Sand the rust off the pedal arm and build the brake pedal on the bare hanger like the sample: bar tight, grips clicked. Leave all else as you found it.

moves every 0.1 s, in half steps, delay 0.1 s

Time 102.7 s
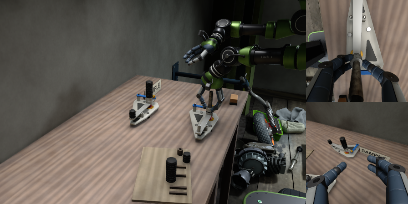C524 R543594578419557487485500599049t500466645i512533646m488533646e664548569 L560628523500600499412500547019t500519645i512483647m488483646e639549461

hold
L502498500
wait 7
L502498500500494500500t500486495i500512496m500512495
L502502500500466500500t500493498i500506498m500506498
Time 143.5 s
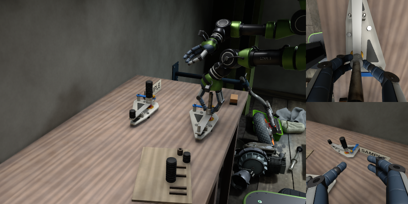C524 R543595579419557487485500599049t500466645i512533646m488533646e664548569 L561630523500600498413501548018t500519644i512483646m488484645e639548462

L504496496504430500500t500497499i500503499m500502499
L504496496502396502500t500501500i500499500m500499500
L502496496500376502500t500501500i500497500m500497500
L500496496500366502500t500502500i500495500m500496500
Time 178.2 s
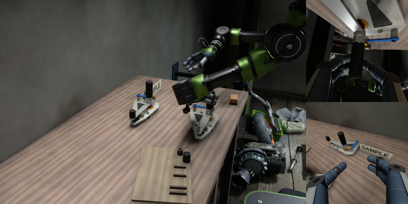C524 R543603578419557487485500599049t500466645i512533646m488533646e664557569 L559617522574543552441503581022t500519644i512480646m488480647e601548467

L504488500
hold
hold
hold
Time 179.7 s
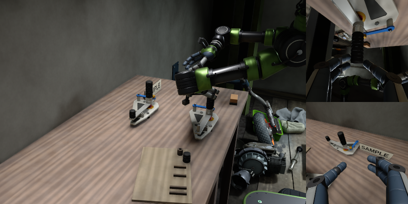C524 R543603578419557487485500599049t500466645i512533646m488533646e664557569 L559610521570550552444493582030t500524644i512476646m488477647e609551465

L480462467522526589500t500502501
L480462467519530593500t500502502
L480464467513534593500
L480468465507538590500t500501501
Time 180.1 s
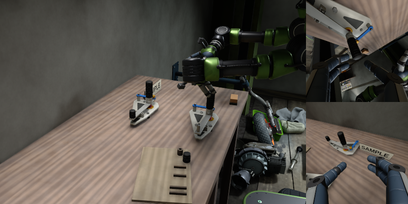C524 R543603578419557487485500599049t500466645i512533646m488533646e664557569 L554603516545573552469458585035t500526644i512474646m488474647e619554463

L478472465500544588500t500501500
L476476465494546588500
L476482465488550585500
L476486463480552583500
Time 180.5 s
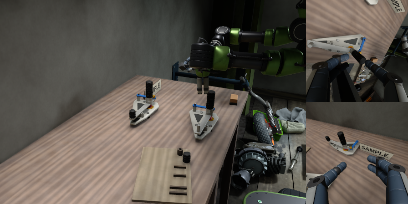C524 R543603578419557487485500599049t500466645i512533646m488533646e664557569 L549599509511588546518453586037t500527645i512473646m488474647e625556462

L476492461472554579500
L476500459464554576500
L476508459456556570500
L476518457449558563500
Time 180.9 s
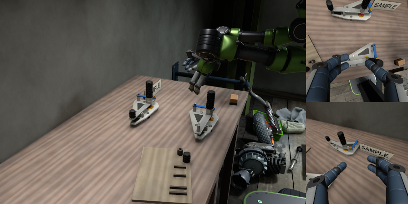C524 R543603578419557487485500599049t500466645i512533646m488533646e664557569 L543597502479592534562486577037t500527645i512473646m488474647e630556461

L474528455441560553500
L472536453436560545500
L472542453430564535500
L474546455429566524500
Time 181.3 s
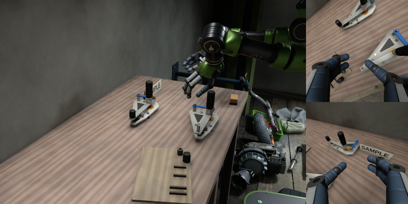C524 R543603578419557487485500599049t500466645i512533646m488533646e664557569 L538602494455588516582534546037t500527645i512473646m488474647e633557462

L478542459433564515500
L480536463438562505500
L482528465440566499500
L484522465440572493500
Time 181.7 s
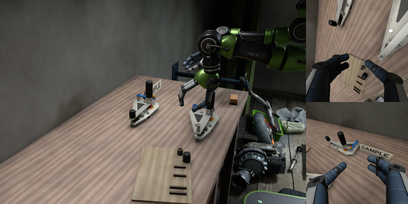C524 R543603578419557487485500599049t500466645i512533646m488533646e664557569 L532611485448585498585552487037t500527645i512473646m488474647e629556464

L488514469440578489500
L489510471441578485500
L493506474441580483500
L493504476441578481500
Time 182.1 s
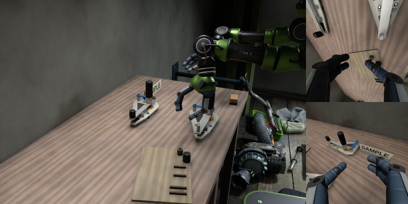C524 R543603578419557487485500599049t500466645i512533646m488533646e664557569 L530614479451587491568532434037t500527645i512473646m488474647e626556466

L495502476441578477500
L497504476439576475500
L499506476439576471500
L501510478439574469500
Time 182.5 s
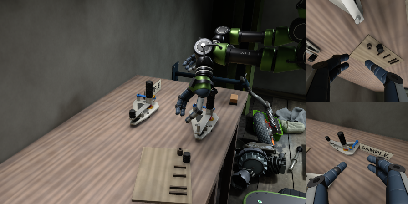C524 R543603578419557487485500599049t500466645i512533646m488533646e664557569 L529614475457588481529494404037t500527645i512473646m488474647e626556467

L501512478440572465500
L503514478440570461500
L503516476440568457500
L503518476442568453500
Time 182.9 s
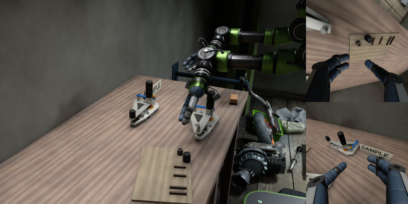C524 R543603578419557487485500599049t500466645i512533646m488533646e664557569 L529616471464588468486461409037t500527645i512473646m488474647e626556467

L503520476444566451500
L503522476445564447500
L503524476445560443500
L503526478447558439500
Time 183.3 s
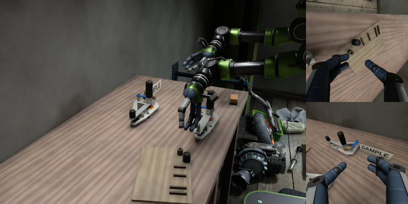C524 R543603578419557487485500599049t500466645i512533646m488533646e664557569 L529621466475581447434446447037t500527645i512473646m488474647e627556467

L503526476447554435500
L505528476449552433500
L505526476453546432500
L503524480459540436500
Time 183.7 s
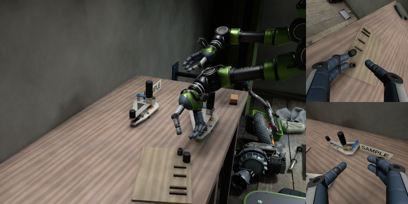C524 R543603578419557487485500599049t500466645i512533646m488533646e664557569 L530625462484570431408464485037t500527645i512473646m488474647e625555468

L503518484469530448500
L503514488480520463500
L502506492489510479500
hold
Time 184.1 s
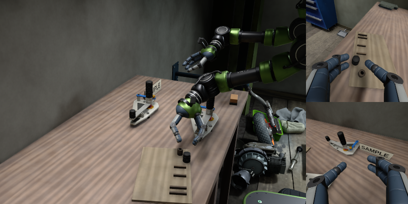C524 R543603578419557487485500599049t500466645i512533646m488533646e664557569 L530629459491558419401498510037t500527645i512473646m488474647e621554470

hold
hold
hold
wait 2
L502508496t500499500i500501500m500501500
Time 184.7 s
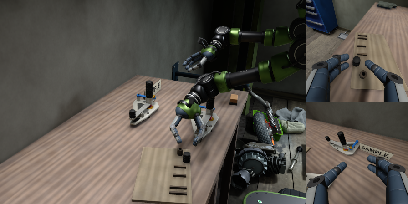C524 R543603578419557487485500599049t500466645i512533646m488533646e664557569 L530629459491557418401501511037t500527645i512473646m488474647e621554470

L501518490t500495499i500504499m500504499
L499532482t500498500i500501500m500502500
L499542476t500494499i500504499m500505499
L499540478t500502501i500500501m500499501
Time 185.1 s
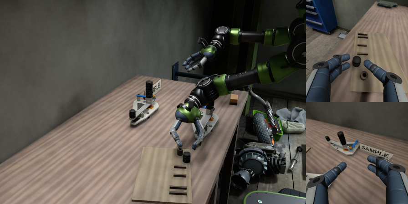C524 R543603578419557487485500599049t500466645i512533646m488533646e664557569 L530634456491557418401500511031t500524645i512475646m488477646e618554470

L499532482
L501522486t500503501
L501514490m500499500
hold
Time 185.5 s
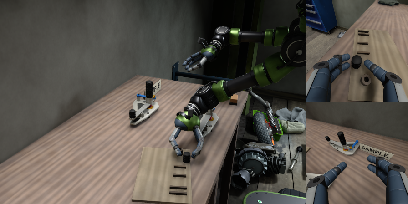C524 R543603578419557487485500599049t500466645i512533646m488533646e664557569 L530639453491557418401501511033t500526646i512475647m488476647e614553471

hold
L502500498
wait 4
Lt500495500i500506500m500505500
L502496500
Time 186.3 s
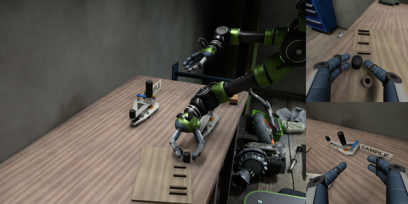C524 R543603578419557487485500599049t500466645i512533646m488533646e664557569 L530639453491557418401500511032t500525646i512476647m488476647e614553471

Lt500495500i500506500m500505500
L502494500t500495500i500506500m500505500
Lt500495500i500506500m500505500
L502494498t500497500i500503500m500505500
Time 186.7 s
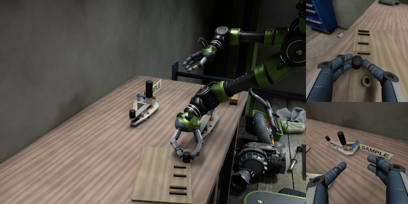C524 R543603578419557487485500599049t500466645i512533646m488533646e664557569 L530639453491557419401500511021t500520646i512482647m488482647e614553471

L502486498t500500499i500500499m500503500
L502472498t500487495i500510496m500509497
L502448500500500502500t500476489i500519492m500517493
L502428500502500504500t500468483i500526488m500523488
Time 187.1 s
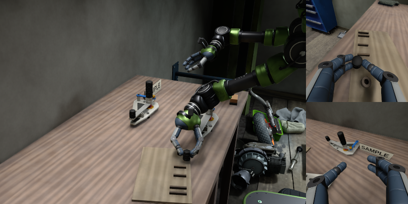C524 R543603578419557487485500599049t500466645i512533646m488533646e664557569 L530636453491557419401500511017t500518645i512483647m488484647e617553470

L504422502503494514500t500471484
L506430504507488526500t500473486i500526488m500523489
L508452508512478545500t500475487
L509472512517470559500t500477488i500524489m500520490
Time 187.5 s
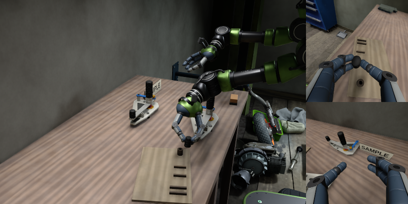C524 R543603578419557487485500599049t500466645i512533646m488533646e664557569 L530622454488559421401485504012t500514643i512485646m488486646e626556466

L509488516522464571500t500482492i500519492m500516493
L509492518528460580500
L511496519530456582500t500479490i500522491m500519492
L513496519534454582500t500475487i500524489m500521490
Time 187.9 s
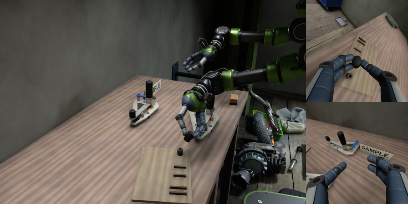C524 R543603578419557487485500599049t500466645i512533646m488533646e664557569 L531621457479564426416450480013t500515644i512485646m488486646e627556467

L511496519536452580500t500474486i500525488m500522490
L511496519538452578500
L511496519540450574500t500479490i500521491m500518492
L511496519544450572500t500483493i500518493m500515494
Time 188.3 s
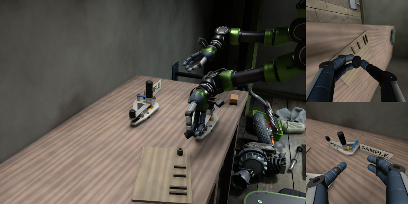C524 R543603578419557487485500599049t500466645i512533646m488533646e664557569 L533620460467567433458426447012t500514644i512485646m488486646e625555469

L511496519546450570500
L513496519549448569500t500482492
L513496519551446565500
L513496517553446563500
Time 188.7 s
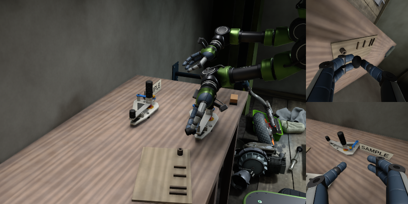C524 R543603578419557487485500599049t500466645i512533646m488533646e664557569 L535620464456569443516443419013t500515644i512485646m488486646e624555470

L511496517555446561500
L511496517555446559500
L511496519557444557500
L511496519559444555500
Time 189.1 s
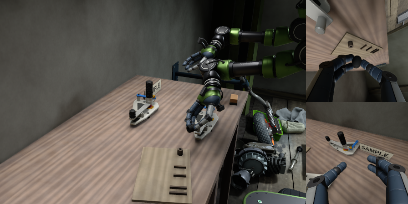C524 R543603578419557487485500599049t500466645i512533646m488533646e664557569 L536620467449570450553480418013t500515644i512485646m488486646e626555469

L513496517563444551500
L513496517564444549500
L513496519566444547500
L511496519568444547500
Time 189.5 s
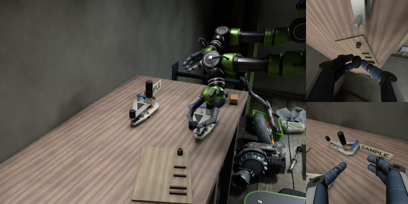C524 R543603578419557487485500599049t500466645i512533646m488533646e664557569 L538619471443570458577529443013t500515644i512485646m488486646e631556465

L511496519568444543500
L513496519570444542500
L513496519570444538500t500482492i500519492
L513496519572444536500
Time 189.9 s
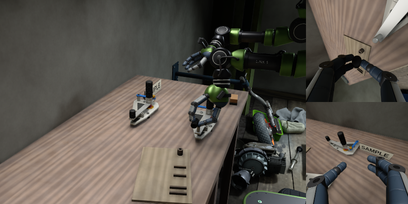C524 R543603578419557487485500599049t500466645i512533646m488533646e664557569 L540619475437570467576565492013t500515644i512485646m488486646e639557461

L511496519574444534500
L511496519574444532500t500479490i500521490m500518492
L511496519575444528500t500476488i500523489m500520490
L513496519575444526500t500474486i500525488m500522489
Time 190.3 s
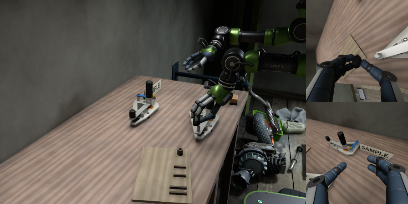C524 R543603578419557487485500599049t500466645i512533646m488533646e664557569 L542618479432570477551567553013t500515644i512485646m488486646e652556457

L513498519577444524500
L513496519577444522500
L511496517577444520500
L511498517575446518500
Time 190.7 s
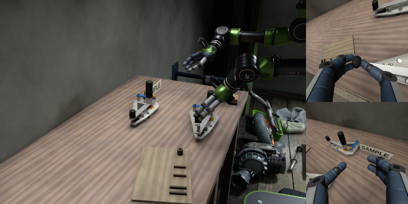C524 R543603578419557487485500599049t500466645i512533646m488533646e664557569 L544618482430570485522541588012t500515644i512485646m488486645e660555456

L509500514565454513500
L507504510552464511500
L506514506534476506500t500477489i500523489m500520491
L504524504518486503500t500483493i500519492m500515494
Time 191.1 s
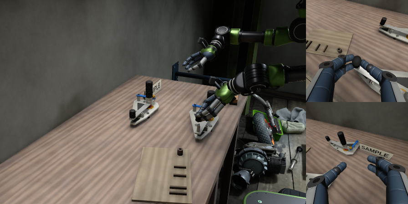C524 R543603578419557487485500599049t500466645i512533646m488533646e664557569 L545618485428569492494505600012t500515644i512485646m488486646e666553455

L504518502508494502500i500518492
hold
hold
L502500500
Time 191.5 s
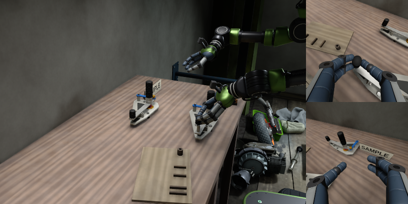C524 R543603578419557487485500599049t500466645i512533646m488533646e664557569 L545621485428569493489500599013t500516644i512485646m488486646e666553455

hold
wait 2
L502500500500500496500
L502502502500500494500
L502506502500500494500
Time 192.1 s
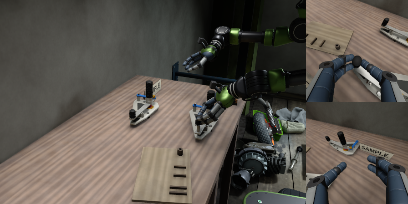C524 R543603578419557487485500599049t500466645i512533646m488533646e664557569 L545622485429570493490500599013t500516644i512485646m488486646e666553455

L502512500
L502516500
L502516500
L502518500
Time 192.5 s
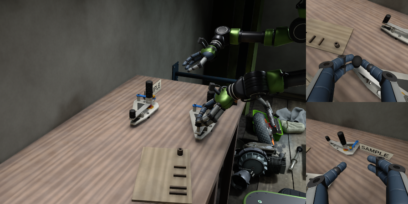C524 R543603578419557487485500599049t500466645i512533646m488533646e664557569 L545624486430571493490500599014t500516645i512485646m488486646e665553455

L502522498
L500522498
L500520498
L500518500
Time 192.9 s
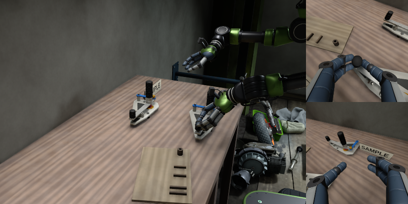C524 R543603578419557487485500599049t500466645i512533646m488533646e664557569 L545628486430571493490500599015t500517645i512485646m488486646e663554455

L502518500
L502518500
L502522500t500479490i500520491m500516493
L502528500t500476488i500522490m500518492
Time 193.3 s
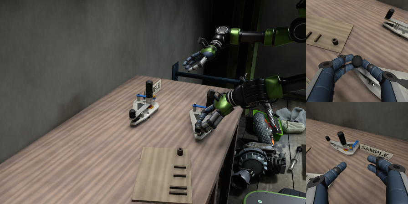C524 R543603578419557487485500599049t500466645i512533646m488533646e664557569 L545630486430571493489500599015t500517645i512484646m488486646e662554456

L502530500t500473487i500525489m500520491
L502530498t500472485m500522491
L502526498
L502518498
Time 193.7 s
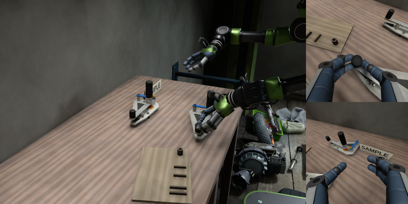C524 R544603578419557487485500599049t500466645i512533646m488533646e664557569 L545631486429570492489500599014t500516644i512484646m488485645e662554456

L502510498
L502502498
L502496498
L502496498
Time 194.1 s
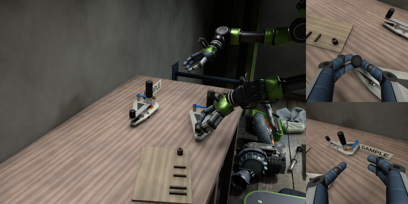C524 R543603578419557487485500599049t500466645i512533646m488533646e664557569 L545630486430571492489500599014t500516644i512484647m488485646e662554456

hold
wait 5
Lt500485494i500513495m500511496
L502494498t500499500i500501500m500501500
L502482498t500501500i500499500m500499500
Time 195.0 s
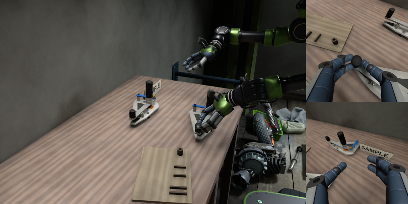C524 R543603578419557487485500599049t500466645i512533646m488533646e664557569 L545630486430571493489500599015t500516644i512483647m488485646e663554456

L508466500t500502500i500497500m500497500
L530442504t500502499i500497499m500496499
L556428507t500508500i500491500m500490500
L576426508t500517501i500484500m500483501
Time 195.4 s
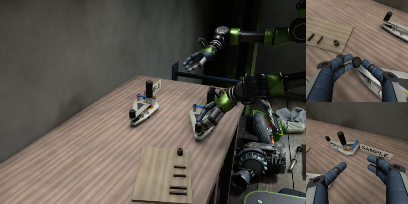C524 R543603578419557487485500599049t500466645i512533646m488533646e664557569 L546625486430571493489500599020t500519644i512481647m488483646e666553455

L578430508t500524501i500478500m500476501
L566444505t500520501i500480500m500479501
L546460504
L526478503
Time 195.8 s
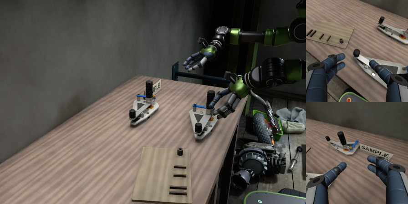C524 R543603578419557487485500599049t500466645i512533646m488533646e664557569 L560612487430571493490500599063t500541646i512461647m488461647e678548448

hold
hold
hold
hold
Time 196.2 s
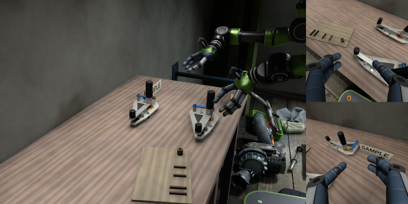C524 R543603578419557487485500599049t500466645i512533646m488533646e664557569 L563610488430571493490500599074t500546646i512455647m488455647e681546445

hold
hold
hold
hold
